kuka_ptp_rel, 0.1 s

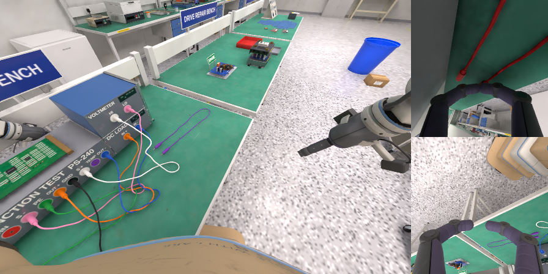R joints 122 50 -88 137 -84 17 62, 338 -245 1043, 26 14 -96, -48 88 0, 19, tips 0 -18 130, 0 17 130. L joints 90 73 -116 44 -39 40 -1, 430 669 869, 52 -18 -84, -8 96 -25, 0, tips 0 7 130, 0 -6 130. Torso joints 484. Base. Camera 98 10 1349, 64 6 -77, 10 -99 0

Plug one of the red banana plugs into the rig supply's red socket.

L: PTP_REL {A1 -1.71, A2 1.35, A3 1.69, A4 3.39, A5 3.23, A6 -3.43, A7 0.96}
